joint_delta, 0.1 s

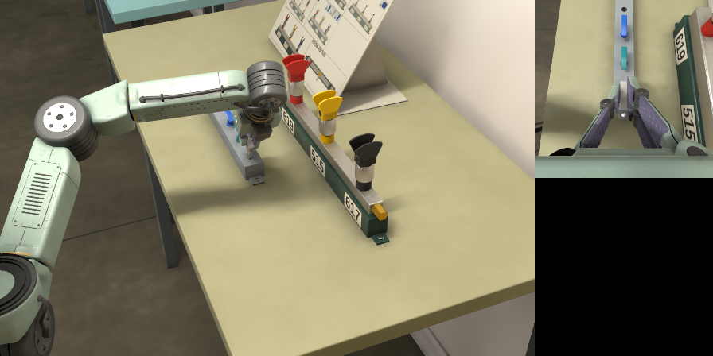R joints -65 118 90 81 -83 -102 79, 744 343 89, 1 57 -82, 100 -1 0, 10. Torso joints 614. Base. Camera 385 -838 921, 25 75 -61, 94 -35 -5

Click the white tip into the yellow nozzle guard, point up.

R511515490466487481517490 B500500500
